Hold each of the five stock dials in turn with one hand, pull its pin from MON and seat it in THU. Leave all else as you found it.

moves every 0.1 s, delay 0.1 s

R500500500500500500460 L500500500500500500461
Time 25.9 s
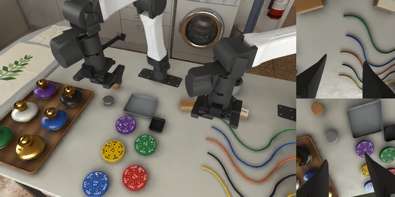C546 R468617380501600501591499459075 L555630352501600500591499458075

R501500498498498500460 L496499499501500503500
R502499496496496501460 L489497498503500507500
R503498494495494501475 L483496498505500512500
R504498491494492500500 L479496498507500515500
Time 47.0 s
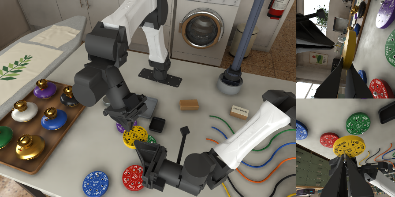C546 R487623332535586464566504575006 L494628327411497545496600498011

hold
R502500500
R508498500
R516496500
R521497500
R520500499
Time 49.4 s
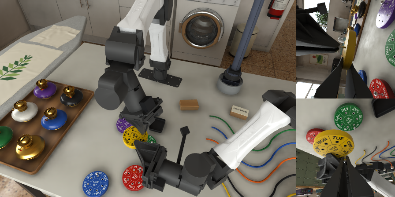C546 R498626332538585464566502575006 L494628327411497545496600498011

R497527518512501501500 L501444500497500513500
R496526518 L501443503496501514500
R498525516511501501500 L501445504497502513500
R499519512508501501500 L501459502497501510500
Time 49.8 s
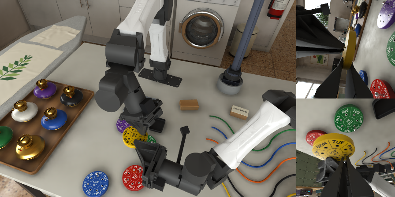C546 R497627332537586464566502575006 L494627327410496544495600499011

R499511508505501501500 L500473501498500507500
R499504504502501501500 L500489501498500503500
R500498500499500501500 L501503502500500499500
R500497500 L501506501
L501506501500500498500
hold
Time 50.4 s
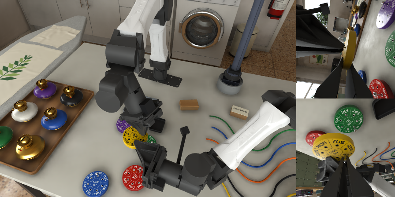C546 R498627331538585464566502575006 L494628327410497544496600499011

hold
R501497500499500500500 L500504501501500499525
L502501500
L509499496500500500500
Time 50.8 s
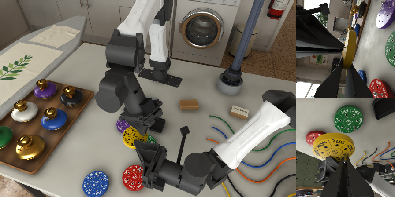C546 R498627331538585464566502575006 L494628327411497545496600499020

R500496499499501500500 L517498493
R492495498498506501500 L525496488499500501500
R482496496498510502500 L528493487499500502500
R468501494499513502500 L523493489
